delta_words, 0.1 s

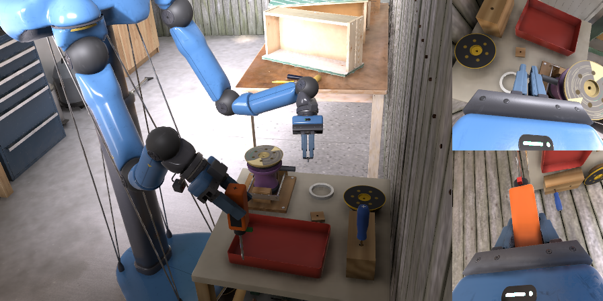R -36 626 796, 70 68 -20, 28 0 96, 46. L 173 763 1195, -11 71 -70, -99 -1 14, 10. Base. Camera 1720, -6 51 86, 99 11 0

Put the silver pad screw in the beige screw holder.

R up 1 tipaway 0 close 10 L right 7 down 41 near 33 tipaway 0 close 9 B500500500
